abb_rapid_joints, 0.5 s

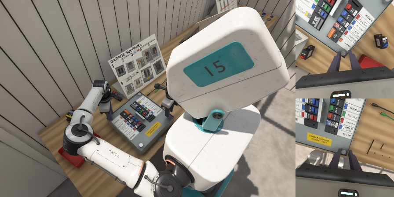R joints 119 33 -120 134 -81 65 -96, 298 -124 112, 1 0 -100, 15 -99 0, 32. L joints 107 21 -118 78 -70 73 97, 534 124 111, 0 1 -100, -72 69 0, 32. Torso joints 348. Base. Camera 20 335 946, 42 -43 -80, -73 -69 -1
T_ROB_R: MoveAbsJ [119.3,33.2,-119.7,134.4,-80.6,64.8,-96.1], vmax, fine, tool0;
T_ROB_R: g_MoveTo 32.1;
T_ROB_L: MoveAbsJ [106.9,20.8,-117.7,78.4,-69.6,73.2,96.9], vmax, fine, tool0;
T_ROB_L: g_MoveTo 32.3;
Set_torso [348.5];
Set_base [0.0,0.0,0.0];

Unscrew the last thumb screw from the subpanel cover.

T_ROB_R: MoveAbsJ [122.1,33.2,-124.5,121.8,-73.8,63.9,-45.9], vmax, fine, tool0;
T_ROB_L: MoveAbsJ [108.5,30.7,-113.3,98.0,-75.7,75.1,41.2], vmax, fine, tool0;
